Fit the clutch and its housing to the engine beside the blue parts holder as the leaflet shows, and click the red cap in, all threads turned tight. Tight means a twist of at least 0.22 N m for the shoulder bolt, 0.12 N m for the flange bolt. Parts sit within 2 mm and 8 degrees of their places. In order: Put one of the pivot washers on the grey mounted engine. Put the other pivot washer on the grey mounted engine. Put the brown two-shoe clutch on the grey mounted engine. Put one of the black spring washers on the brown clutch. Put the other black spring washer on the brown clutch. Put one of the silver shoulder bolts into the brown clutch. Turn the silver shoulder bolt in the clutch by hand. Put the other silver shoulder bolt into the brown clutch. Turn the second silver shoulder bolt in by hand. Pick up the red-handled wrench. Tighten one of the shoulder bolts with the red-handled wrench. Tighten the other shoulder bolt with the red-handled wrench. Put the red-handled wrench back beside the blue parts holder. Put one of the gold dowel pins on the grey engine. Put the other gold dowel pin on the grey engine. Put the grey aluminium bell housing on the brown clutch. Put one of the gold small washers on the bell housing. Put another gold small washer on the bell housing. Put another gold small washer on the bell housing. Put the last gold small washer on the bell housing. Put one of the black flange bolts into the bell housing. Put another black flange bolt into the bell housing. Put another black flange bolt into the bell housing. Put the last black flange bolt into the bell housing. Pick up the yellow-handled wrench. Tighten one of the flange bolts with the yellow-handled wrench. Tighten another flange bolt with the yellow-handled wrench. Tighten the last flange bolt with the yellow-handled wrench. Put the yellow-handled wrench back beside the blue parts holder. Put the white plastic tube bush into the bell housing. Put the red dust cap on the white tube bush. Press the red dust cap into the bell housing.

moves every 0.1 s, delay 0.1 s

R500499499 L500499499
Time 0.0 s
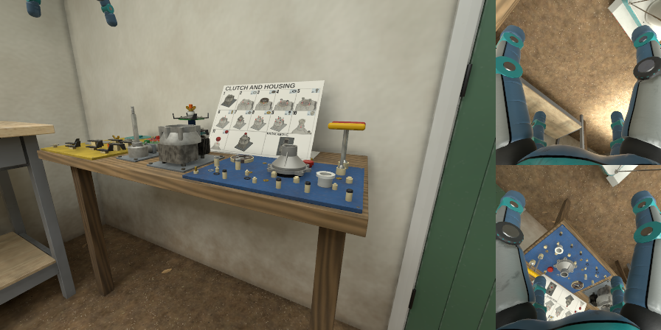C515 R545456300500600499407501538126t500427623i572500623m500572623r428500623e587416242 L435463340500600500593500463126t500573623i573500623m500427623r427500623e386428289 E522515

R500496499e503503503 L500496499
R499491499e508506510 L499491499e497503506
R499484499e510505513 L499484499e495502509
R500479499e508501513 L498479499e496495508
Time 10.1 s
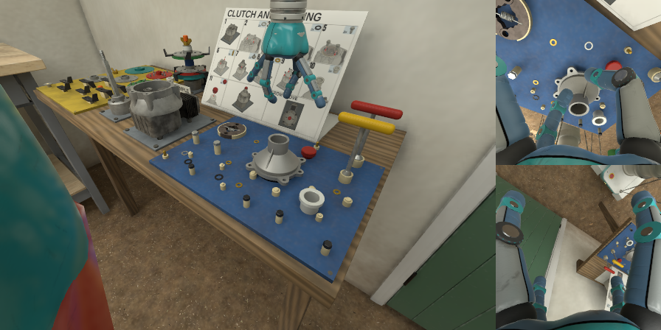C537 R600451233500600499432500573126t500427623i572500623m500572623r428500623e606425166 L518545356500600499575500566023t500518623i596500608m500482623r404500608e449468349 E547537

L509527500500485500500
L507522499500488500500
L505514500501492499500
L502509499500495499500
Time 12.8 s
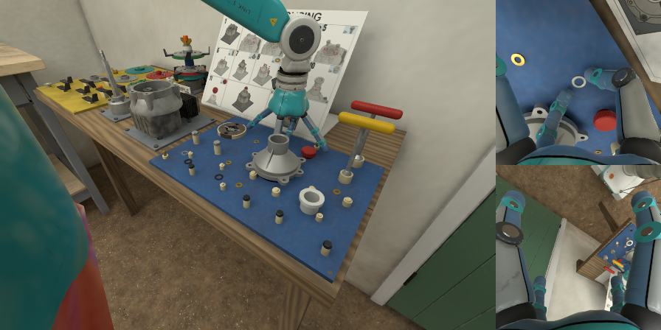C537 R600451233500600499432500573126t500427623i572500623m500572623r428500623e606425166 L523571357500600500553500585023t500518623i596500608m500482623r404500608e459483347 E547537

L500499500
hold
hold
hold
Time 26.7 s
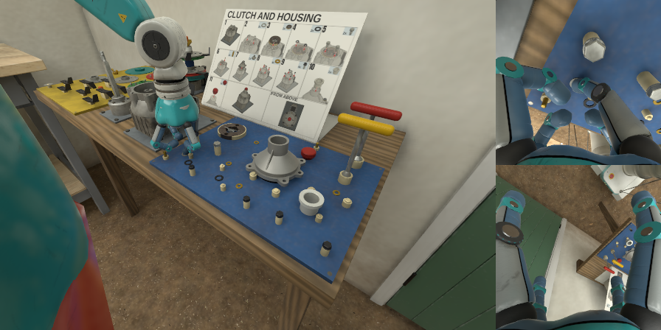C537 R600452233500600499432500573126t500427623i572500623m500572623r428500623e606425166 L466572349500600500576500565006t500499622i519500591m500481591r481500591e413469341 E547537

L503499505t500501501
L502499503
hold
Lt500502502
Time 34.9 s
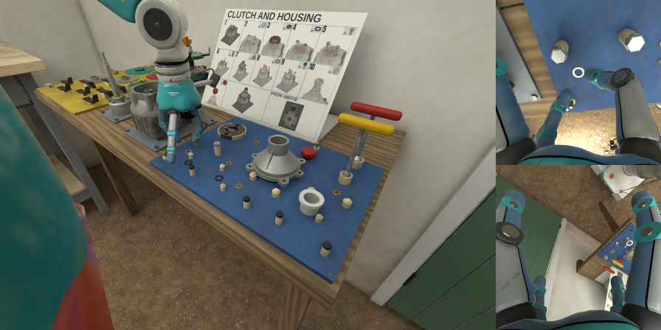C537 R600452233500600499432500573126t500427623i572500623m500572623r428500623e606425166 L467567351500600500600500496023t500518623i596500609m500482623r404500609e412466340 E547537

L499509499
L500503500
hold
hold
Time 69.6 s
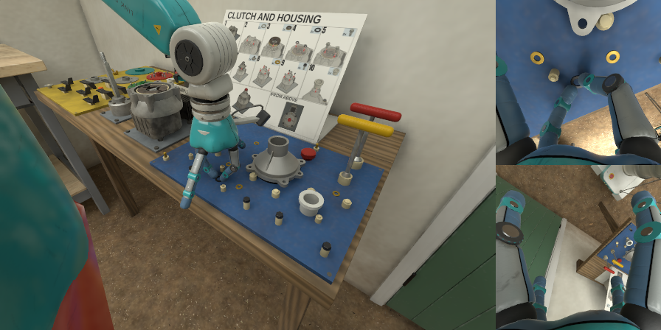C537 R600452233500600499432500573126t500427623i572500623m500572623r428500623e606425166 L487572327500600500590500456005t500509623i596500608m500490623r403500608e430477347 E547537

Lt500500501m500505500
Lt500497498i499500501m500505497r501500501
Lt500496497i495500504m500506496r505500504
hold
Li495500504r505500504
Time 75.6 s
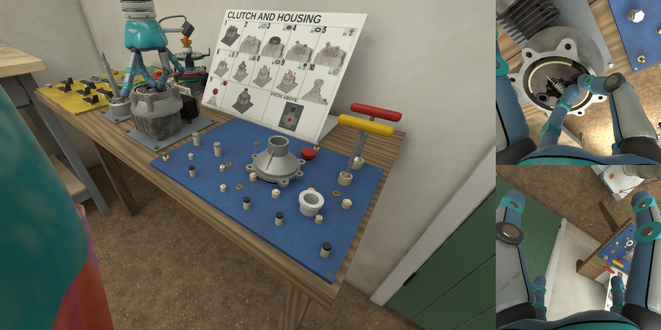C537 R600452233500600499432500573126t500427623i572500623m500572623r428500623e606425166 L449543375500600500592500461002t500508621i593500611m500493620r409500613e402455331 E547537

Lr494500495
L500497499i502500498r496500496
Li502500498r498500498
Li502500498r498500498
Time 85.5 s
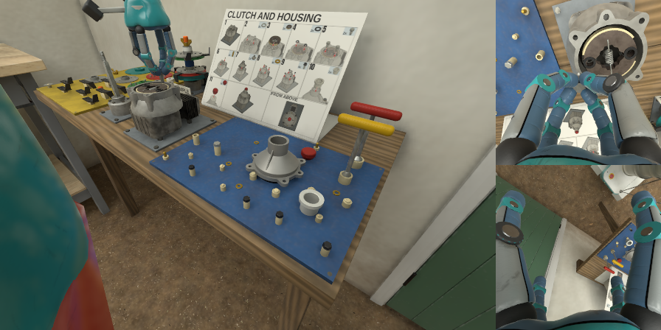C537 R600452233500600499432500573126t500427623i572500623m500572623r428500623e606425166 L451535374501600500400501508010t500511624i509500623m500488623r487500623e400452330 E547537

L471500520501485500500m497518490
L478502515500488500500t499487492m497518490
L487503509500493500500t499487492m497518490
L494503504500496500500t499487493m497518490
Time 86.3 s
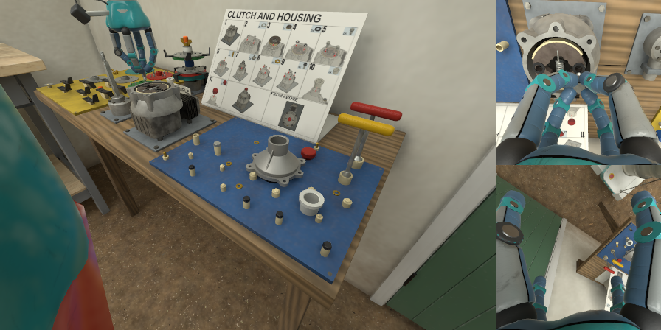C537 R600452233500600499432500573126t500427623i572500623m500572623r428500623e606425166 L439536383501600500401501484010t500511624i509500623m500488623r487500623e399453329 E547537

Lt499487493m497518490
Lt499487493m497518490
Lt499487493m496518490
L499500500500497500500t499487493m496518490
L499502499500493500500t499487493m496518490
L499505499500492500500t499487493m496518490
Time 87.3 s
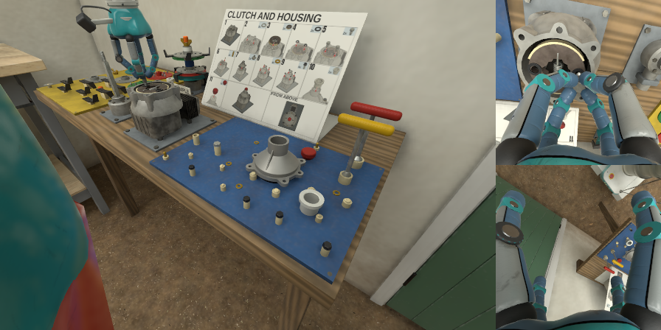C537 R600452233500600499432500573126t500427623i572500623m500572623r428500623e606425166 L438540383500600500404500471010t500511624i509500622m500488623r487500623e400453330 E547537

L499505500t499487493m496518490
L499503500t499487493i490500495m496518490
Lt499487493m496518490
Lt499487493m496518490
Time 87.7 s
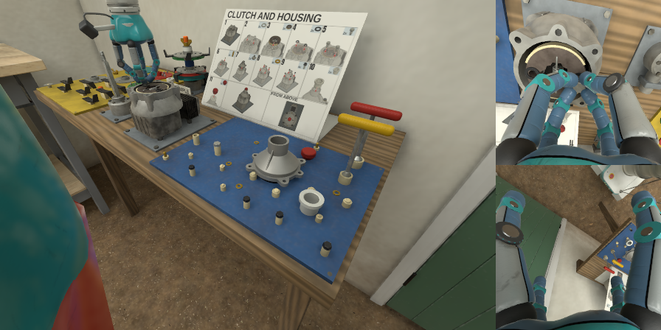C537 R600452233500600499432500573126t500427623i572500623m500572623r428500623e606425166 L438542383500600500404500471010t500511624i510500623m500488623r487500623e401454330 E547537

Lt499487493m496518490
Lt499487493m496518490
L500499500t499487493m496518490
Lt499487493m496518490
L501499500t499487493i491500495m495518490r518500489
L501499500t499487492m495518489
L501500500t499487492m495518489
L500500500t499487493m495518490
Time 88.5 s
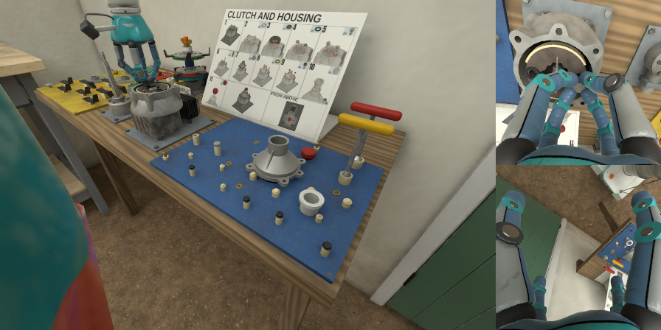C537 R600452233500600499432500573126t500427623i572500623m500572623r428500623e606425166 L439542383500600500404500471010t500511624i510500623m500488623r487500622e401454331 E547537

L499504500t500489495i490500494m500513494r511500495
L499507499t500494497i493500496m500510495r509500496
Lt500496498i495500498m500508496r503500499
Lt500495497i494500497m500509495r503500499
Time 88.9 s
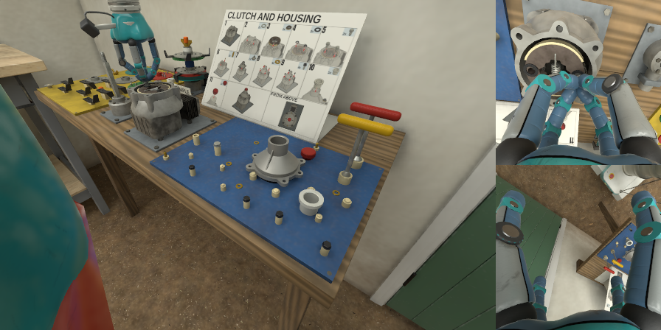C537 R600452233500600499432500573126t500427623i572500623m500572623r428500623e606425166 L439541384500600501404500471004t500508622i507500621m500491622r494500619e401454331 E547537

L499507500t500494497i493500496m500510494r504500498
Lt500493497i492500495m500512494r505500497
Lt500492496i490500494m500513492r507500496
L499505500
L499502500t500491495i488500493m500515491r508500495
L499500500
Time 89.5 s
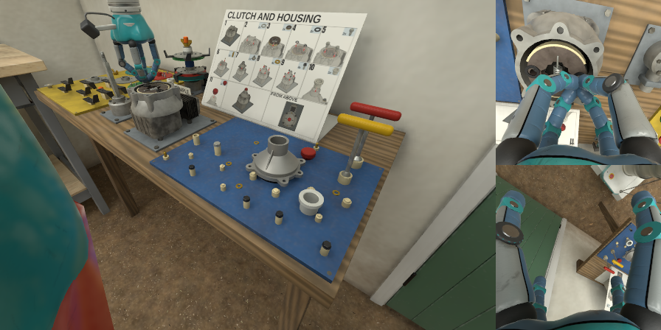C537 R600452233500600499432500573126t500427623i572500623m500572623r428500623e606425166 L439542383500600500404500471004t500508622i507500621m500491622r494500619e401454331 E547537

L500500500
hold
hold
hold
L499501499
hold
hold
L498501500
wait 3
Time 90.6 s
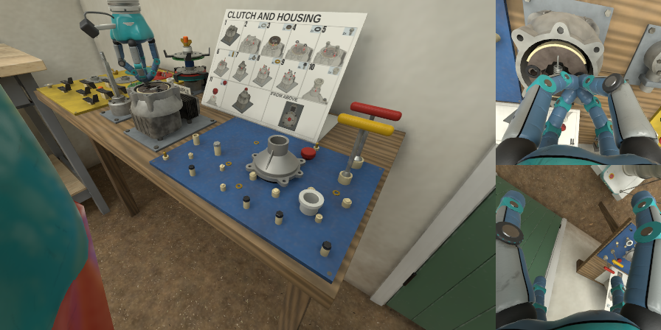C537 R600452233500600499432500573126t500427623i572500623m500572623r428500623e606425166 L439542383500600500404500472004t500508622i506500621m500491622r494500619e401454331 E547537

L498501501
hold
L499501501
hold
hold
L499501500
hold
L499502500
L499503500
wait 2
L499501500
L499500500
hold
L500500500
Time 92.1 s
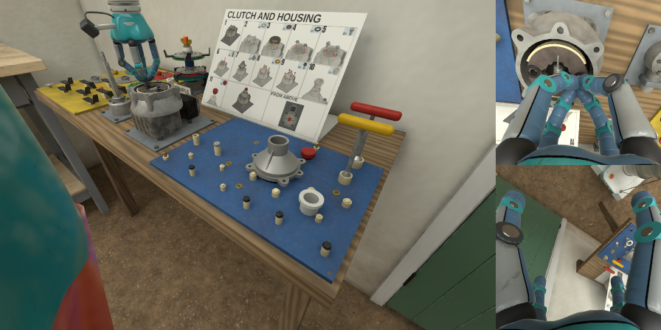C537 R600452233500600499432500573126t500427623i572500623m500572623r428500623e606425166 L439542383500600500404500471004t500508622i506500621m500491622r494500619e401454331 E547537

hold
hold
L499500499
hold
hold
hold
L498501500
hold
hold
L498501501
hold
L499501501
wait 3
L499501500
L499502500
hold
hold
L499500501t500492496i491500494m500513493r506500497
L498498502t500499498i499500498m500504496r499500500
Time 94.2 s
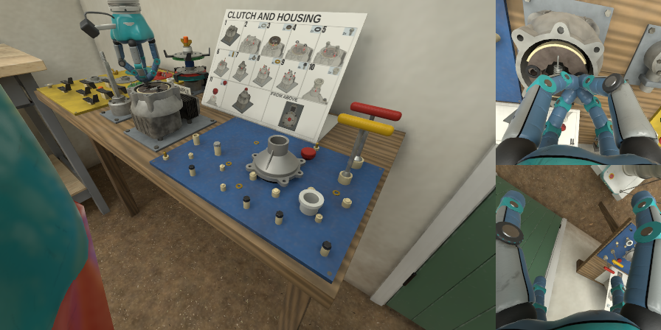C537 R600452233500600499432500573126t500427623i572500623m500572623r428500623e606425166 L439542383500600500404500471004t500508622i506500621m500491622r494500619e401454331 E547537

Lt500507501i508500501m500495500r490500503
Lt500510501i512500503m500491501r488500504
Lm500491502
hold
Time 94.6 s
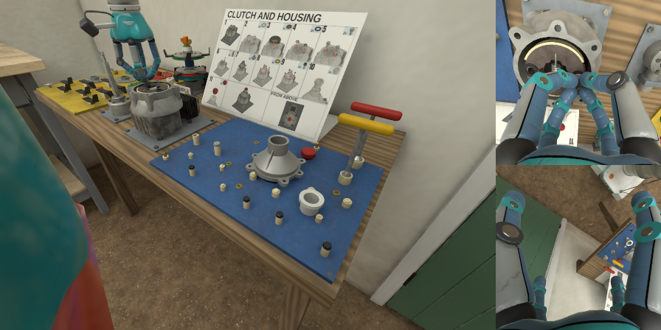C537 R600452233500600499432501573126t500427623i572500623m500572623r428500623e606425166 L439542384500600500404500472013t500514622i512500622m500488622r487500621e401454331 E547537

L500501499
L500504499i501500500m500499500
L500505500
L500504500
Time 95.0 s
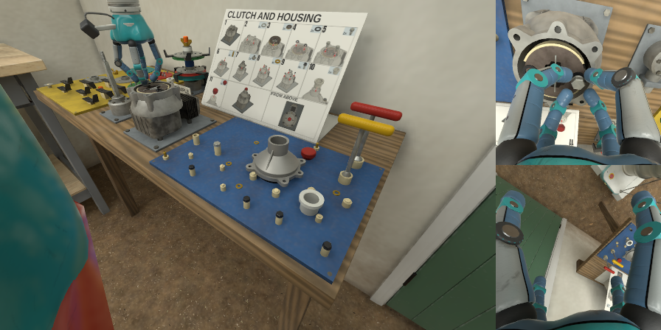C537 R600452233500600499432500573126t500427623i572500623m500572623r428500623e606425166 L439542383500600500404500471023t500518623i518500623m500482623r482500623e401455331 E547537

hold
L499500499
hold
hold
Lt500497500i496500500m500504500r504500500
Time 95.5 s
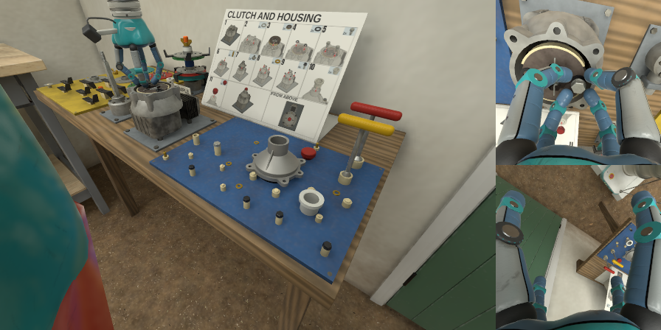C537 R600452233500600499432500573126t500427623i572500623m500572623r428500623e606425166 L439544384500600500404500472023t500518623i518500623m500482623r482500623e401455331 E547537

Lt500496500i495500500m500505500r505500500
Lt500496500i495500500m500505500r505500500
Lt500496500i495500500m500505500r506500500
Lt500496501i494500500m500501500r501500500
Lt500499499i497500498m500503498r504500498
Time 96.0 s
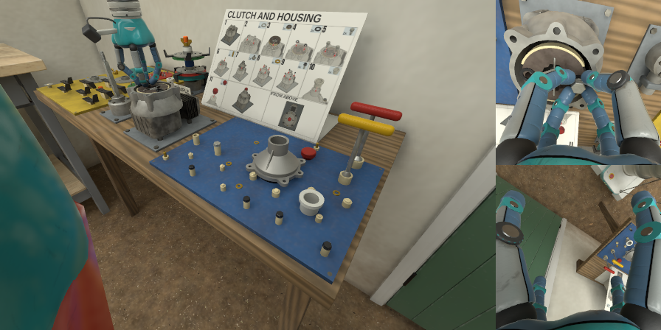C537 R600452233500600499432500573126t500427623i572500623m500572623r428500623e606425166 L439544384500600500404500471014t500513624i513500624m500486624r486500625e401455331 E547537

Lt500496497i492500495m500508496r509500495
Lt500494496i489500493m500512494r513500493
L500499500500502500500t500496498i492500496m500509496r510500495
L500499500500512500500
L499500500500525500500t500496498
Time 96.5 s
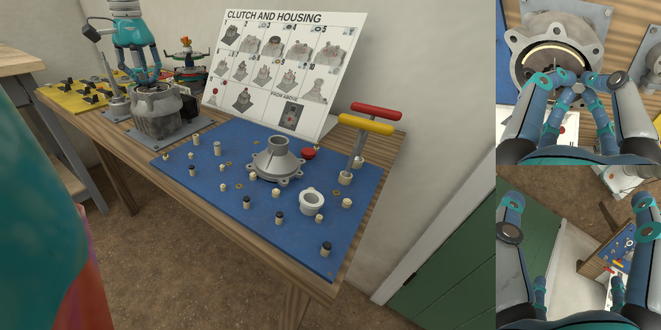C537 R600452233500600499432500573126t500427623i572500623m500572623r428500623e606425166 L439544384500600500404500473012t500513623i512500623m500487623r487500623e401455331 E547537

L499500500500540500500m500507497
L499499499500551500500t500495498i491500496
L499500499499556501500t500495497i490500495m500509496r510500495
L500500500499558501500t500494497m500510495r511500495
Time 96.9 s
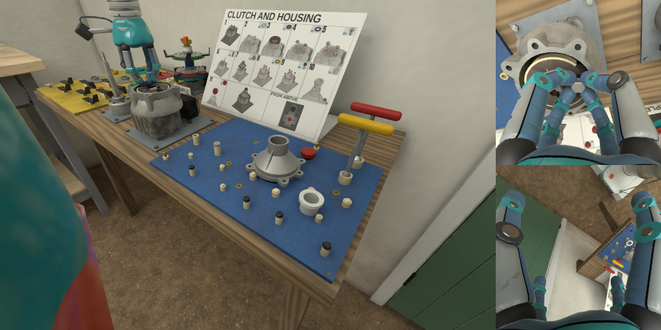C537 R600452233500600499432500573126t500427623i572500623m500572623r428500623e606425166 L439544384501600500403500526012t500513622i512500623m500487623r488500623e401455331 E547537

L500500500500559501500i490500495
L499500500500558500500i489500494m500510495r512500494
L499500500499558500500
L500500500499559500500
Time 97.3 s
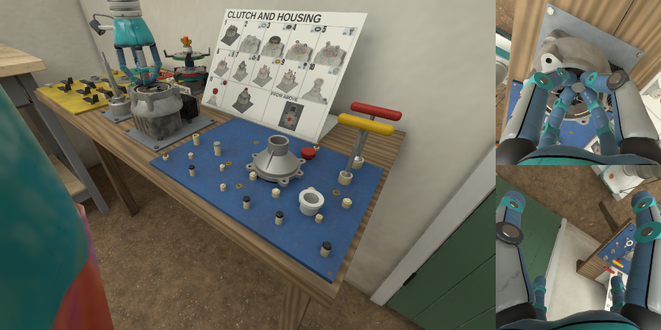C537 R600452233500600499432500573126t500427623i572500623m500572623r428500623e606425166 L439544384500600500457500590011t500512622i512500623m500488623r488500623e401455331 E547537

L500500500500559500500t500494497
L500500499500558500500e502497500
L500500499500558500500
L500500500500559500500
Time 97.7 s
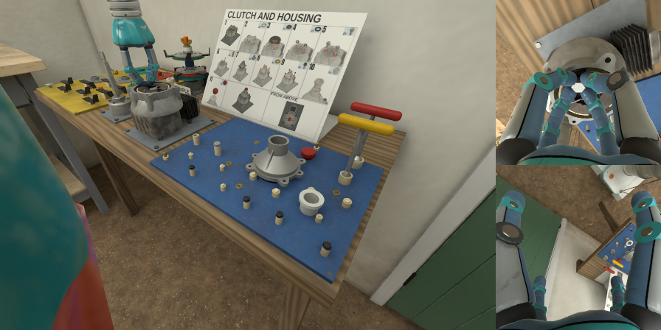C537 R600452233500600499432500573126t500427623i572500623m500572623r428500623e606425166 L439544384500600500540500592011t500512622i512500623m500488623r488500623e401455331 E547537

L499500500500559501500
L500500500500559501500
L500500500499559500500
L500500500499558500500
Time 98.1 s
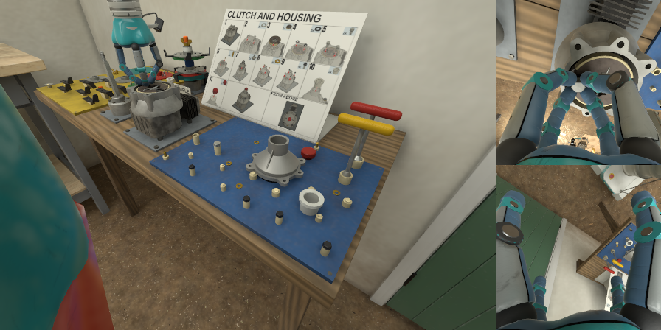C537 R600452233500600499432500573126t500427623i572500623m500572623r428500623e606425166 L439544384500600500596500529011t500512622i512500623m500488623r488500623e401455331 E547537

L500500500500558500500
L500500499500559500500
L500500499500559501500
L500500500499558501500
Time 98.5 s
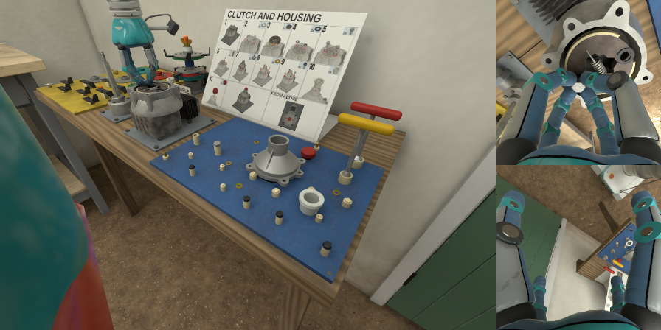C537 R600452233500600499432500573126t500427623i572500623m500572623r428500623e606425166 L439544384500600500584500446011t500512622i512500623m500488623r488500623e401455331 E547537

L500500500499558501500
L500500499499556500500
L499500499500546500500
L499500499500534500500
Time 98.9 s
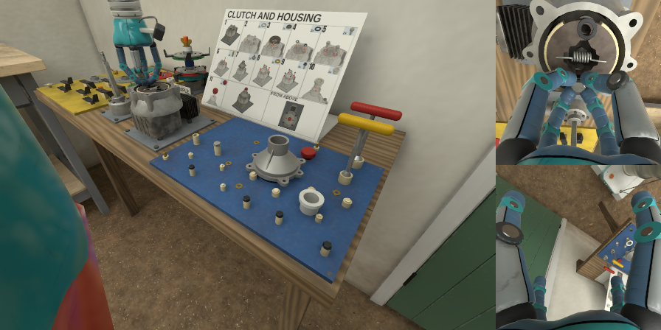C537 R600452233500600499432500573126t500427623i572500623m500572623r428500623e606425166 L439544384500600500515500401011t500512622i512500622m500488623r488500623e401456331 E547537

L500500499500519500500
hold
hold
Lt500495497i492501496m500507496r508501496
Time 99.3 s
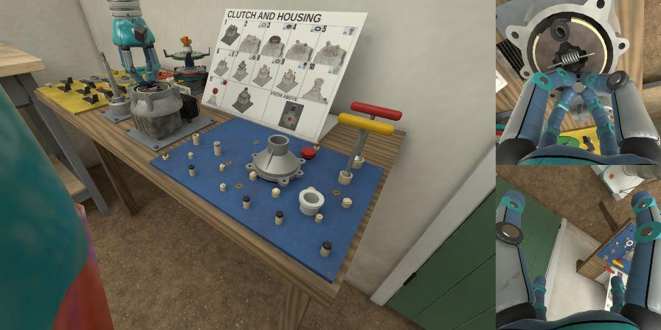C537 R600452233500600499432500573126t500427623i572500623m500572623r428500623e606425166 L439544384500600500483500401011t500512622i512500622m500488623r488500623e401455331 E547537

Lt500498499i497500499m500503499r503500499
Lt500501500i501500500m500499500r499500500
Lt500502500i502500500m500498500r498500500
Lt500503500i503500500m500498500r498500500
hold
L499499500t500501500i501500500
hold
L499498500500498500500
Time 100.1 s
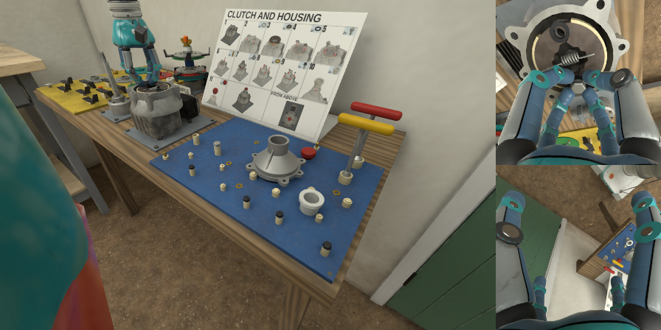C537 R600452233500600499432500573126t500427623i572500623m500572623r428500623e606425166 L439544384500600500483500401017t500516622i515500623m500485623r485500623e401456331 E547537

L500498500500488500500r499500500
L500497500500475500500
L500497500500460500500i501500500m500499500r498500500
L499498500501449499500t500501501m500498500
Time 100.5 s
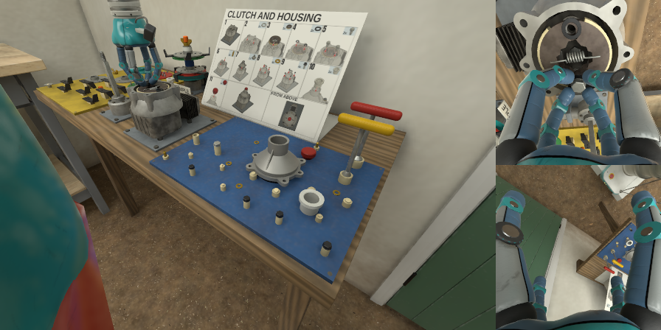C537 R600452233500600499432500573126t500427623i572500623m500572623r428500623e606425166 L439544384500600500509500400017t500516622i515500623m500485623r485500623e401456331 E547537

L500499499501444499500
L500499499501442499500i501500500
L500499499500441500500t500501500
L499499500500441500500
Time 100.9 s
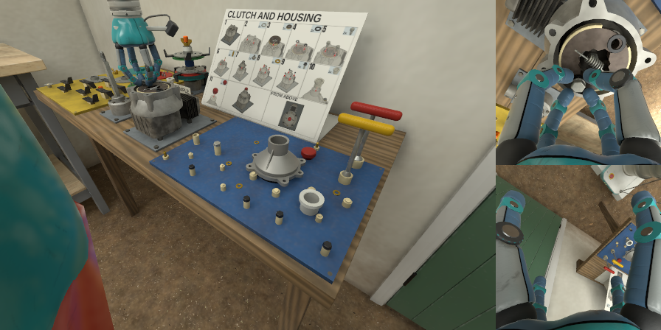C537 R600452233500600499432500573126t500427623i572500623m500572623r428500623e606425166 L439544384500600500580500439020t500517623i516500623m500483623r483500623e401456331 E547537

L499499500501442499500
L499498499501442499500
L500498499501442500500
L500499500500442500500
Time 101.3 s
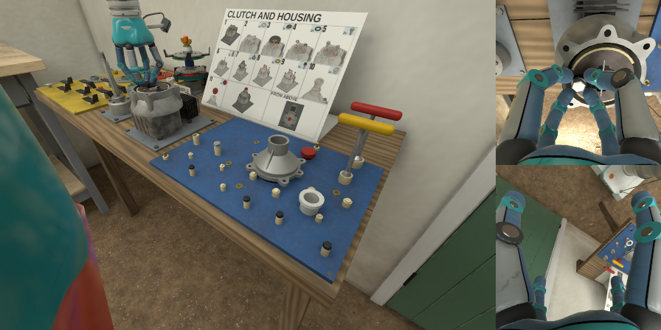C537 R600452233500600499432500573126t500427623i572500623m500572623r428500623e606425166 L439543383500600500598500521021t500517623i517500623m500483623r483500623e401456331 E547537

L500499500500442499500
L499499499501441499500
L499499499501441500500
L500499500501442500500
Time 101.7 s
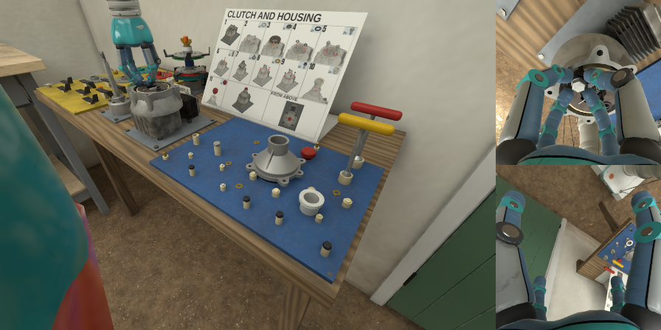C537 R600452233500600499432500573126t500427623i572500623m500572623r428500623e606425166 L438544383500600500547500588021t500517623i517500623m500483623r483500623e400456331 E547537

L500499500500442500500
L500499500500442499500
L500498499501442499500
L499498499501441500500
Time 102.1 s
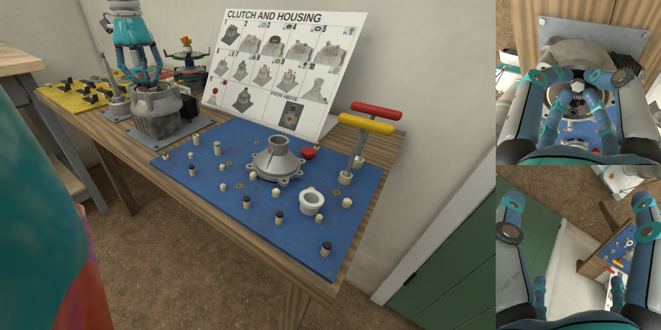C537 R600452233500600499432500573126t500427623i572500623m500572623r428500623e606425166 L439544384500600500464500593021t500517623i517500623m500483623r483500623e401456331 E547537

L499499499500441500500e503497501
L500499500500442499500
L501498501501442499500
L498500499500444500500
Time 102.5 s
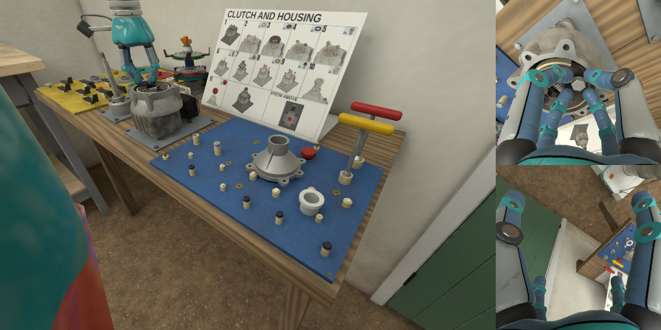C537 R600452233500600499432500573126t500427623i572500623m500572623r428500623e606425166 L439543384500600500406500534021t500517623i517500623m500483623r483500623e401455331 E547537

L499500499500454500500
L500500500500466500500
L500500500501482500500
L500500499500494500500
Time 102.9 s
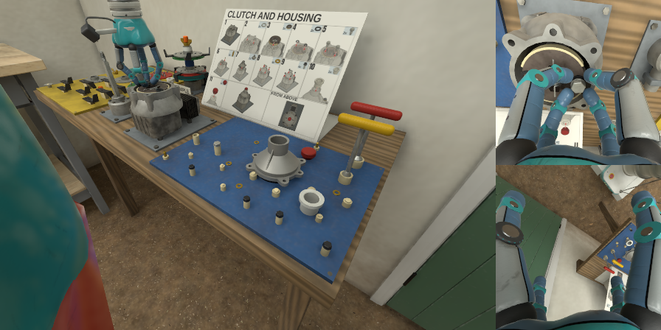C537 R600452233500600499432500573126t500427623i572500623m500572623r428500623e606425166 L439544384500600500404500474021t500517623i517500623m500483623r483500623e401455331 E547537

L499499499
L499499500500500500500r499500500
Lt500496500i496500500m500504500r504500500
Lm500505500r505500500
Lt500495500i495500500m500505500
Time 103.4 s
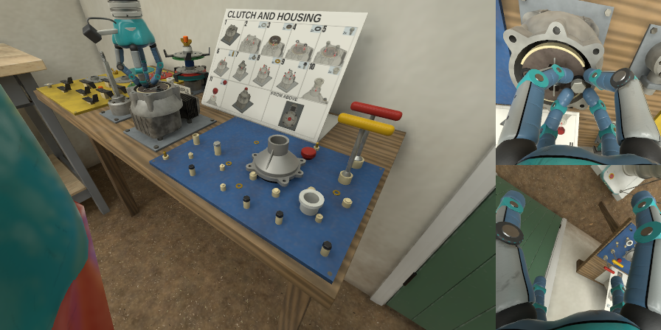C537 R600452233500600499432500573126t500427623i572500623m500572623r428500623e606425166 L439544384500600500404500472020t500516623i516500623m500484623r484500623e401455331 E547537

Lt500495500i495500500m500505500r505500500
Lt500498499i497500498m500504498r504500498
Lt500495497i492500495m500509495r509500495
L500500499500502500500t500492495i488500493m500513493r513500493
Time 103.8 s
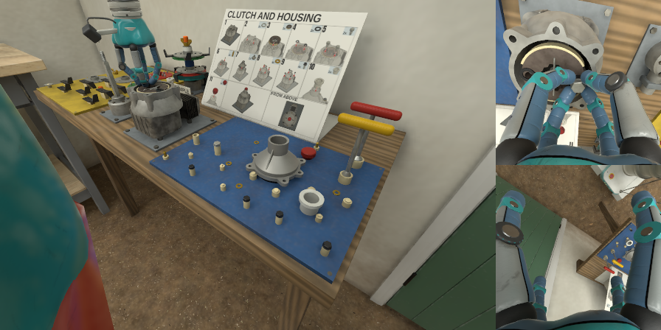C537 R600452233500600499432500573126t500427623i572500623m500572623r428500623e606425166 L439544384500600500404500472013t500513624i514500623m500487624r487500624e401455331 E547537

L500499499500512500500m500512494r511500494
L499499499500525500500t500493496i489500495m500511494r511500494
L499500499499540500500i490500495
L499500500499551500500
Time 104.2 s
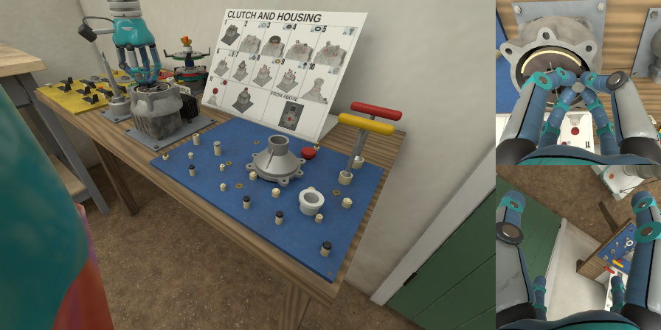C537 R600452233500600499432500573126t500427623i572500623m500572623r428500623e606425166 L439544384500600500400500497011t500512622i512500622m500488623r488500623e401455331 E547537

L499500500500557501500
L499500499500558501500
L499500499499559500500
L499500500499559500500
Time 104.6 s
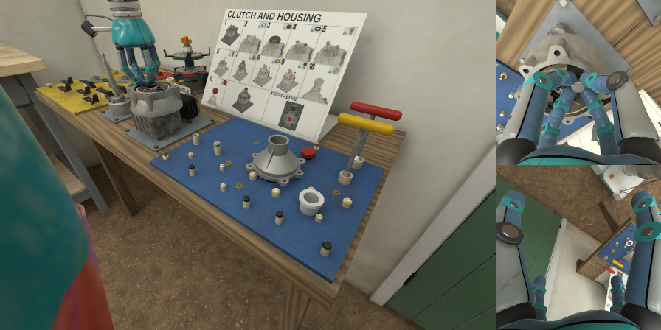C537 R600452233500600499432500573126t500427623i572500623m500572623r428500623e606425166 L439544384500600500430500572011t500512622i512500622m500488622r488500623e401456331 E547537

L499500500500558500500
L499499500500558501500
L499499500500559501500
L499500500500559500500
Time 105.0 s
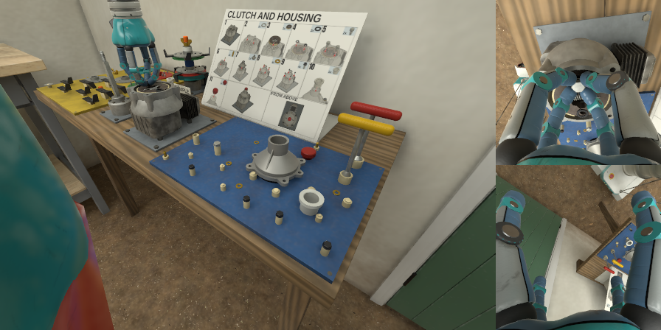C537 R600452233500600499432500573126t500427623i572500623m500572623r428500623e606425166 L439544384500600500509500600011t500512622i512500622m500488622r488500623e401456331 E547537

L499499500500558500500
L499499500500558500500
L500500500499559501500
L500499500499559501500
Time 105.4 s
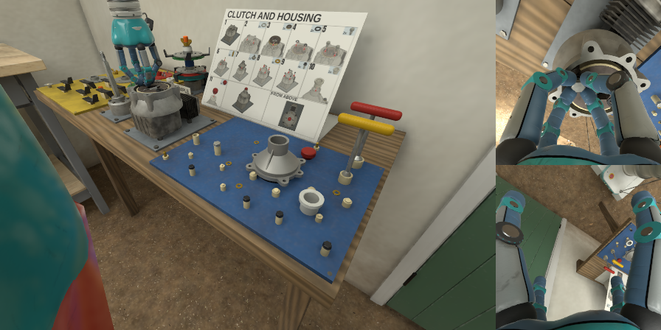C537 R600452233500600499432500573126t500427623i572500623m500572623r428500623e606425166 L439544384500600500582500557011t500512622i512500622m500488622r488500623e401456331 E547537

L500499500500559500500
L499499500500558500500
L500499500500558500500e502498501
L500499500499559501500
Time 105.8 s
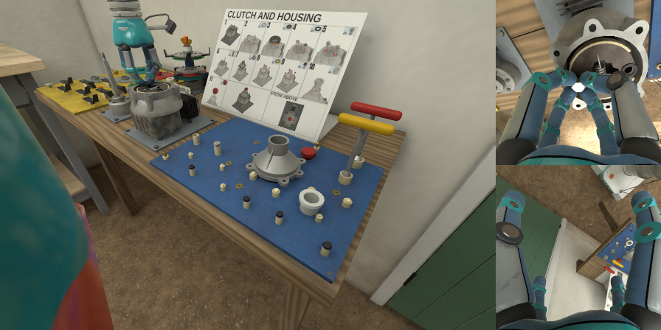C537 R600452233500600499432500573126t500427623i572500623m500572623r428500623e606425166 L439544384500600500597500475010t500512622i512500622m500488622r488500623e401456331 E547537

L500499500499559500500
L500499500499558500500
L500499500500558500500
L500499500500556500500
